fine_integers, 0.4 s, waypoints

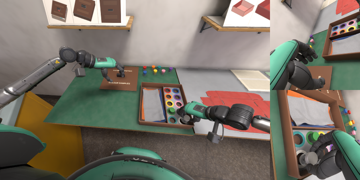R 347 -236 80, 8 -15 -98, 64 77 -7, 25, tips 15 24 124, 24 65 125, 6 63 125, -10 43 56, -22 42 51. L 455 163 227, 13 -20 -97, -54 81 -24, 50, tips 15 -14 124, 21 -79 126, 4 -79 125, -13 -79 122, -28 -82 109. Base. Head 8 46. Camera 120 11 560, 62 10 -78, 14 -99 -1
34665,-23602,8016,10160,28329,-1786,2501,1476,2399,12439,2366,6481,12525,635,6319,12499,-981,4253,5577,-2196,4175,5095,45492,16269,22712,-8789,29254,-3533,5006,1456,-1419,12417,2073,-7938,12560,367,-7912,12532,-1290,-7945,12197,-2775,-8153,10933,0,0,0,1400,8030

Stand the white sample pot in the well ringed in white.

34459,-23648,7505,10109,28438,-1714,997,1500,3244,12262,2295,6073,12423,627,5922,12335,-991,4227,5602,-2127,4091,5172,45477,16274,22735,-8788,29254,-3534,5038,1470,-1392,12417,2070,-7958,12561,371,-7920,12528,-1287,-7965,12200,-2773,-8172,10931,15,3,-3,1413,8030
